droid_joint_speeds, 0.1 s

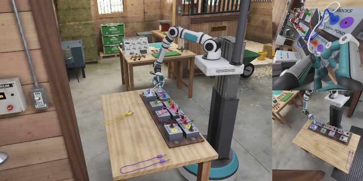R joints 41 69 87 42 75 34, 473 -141 100, 1 85 -52, -27 -50 -82, 30, tips 0 28 100, 26 -8 109, 15 13 148, -10 17 149, -26 -8 108. Torso joints 882. Base. Camera 694 1640 891, 0 -91 -42, -100 2 -5

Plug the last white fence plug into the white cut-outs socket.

[0.00, 0.00, 0.00, 0.00, 0.00, 0.00, 0.91, 0.000, 0.000, 0.000, 0.000, 0.000, 0.000, 0.000, 0.000, 0.000, 0.000, 0.000, 0.000, 0.000, 0.000, 0.000, 0.000, 0.000, 0.000, 0.00]
